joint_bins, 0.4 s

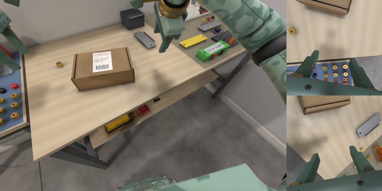R joints 94 33 -57 110 120 -142 28, 574 -157 177, 41 0 -91, 91 1 41, 66. L joints 131 45 -106 88 146 -114 -11, 572 276 180, 0 0 -100, -100 -1 0, 66. Torso joints 190. Base. Camera 206 -16 410, 55 -13 -82, -22 -98 0

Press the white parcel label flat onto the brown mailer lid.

done
